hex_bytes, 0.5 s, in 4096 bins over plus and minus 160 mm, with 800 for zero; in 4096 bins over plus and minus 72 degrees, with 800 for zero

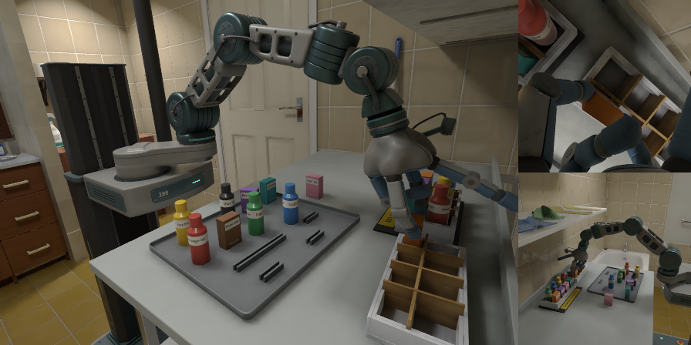R 253 232 415, 28 94 -17, -62 5 -78, 41, tips 0 -29 157, 126 0 136, 0 30 158, 24 0 99. Base. Camera 315, -2 30 95, 100 6 0

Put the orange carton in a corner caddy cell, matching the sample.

7D3808877800800800D6C800800800800800800800800800800800800800800800
